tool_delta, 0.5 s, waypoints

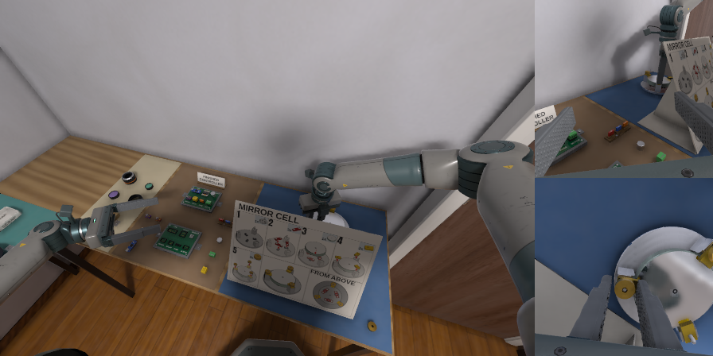R 174 735 435, 1 100 0, 97 -1 22, 32. L -354 598 387, 91 16 39, 41 -22 -88, 128. Base. Camera 1569, 0 74 67, 100 0 0

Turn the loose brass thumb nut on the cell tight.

R500501500500500395468 L500500500500500500500 B500500500
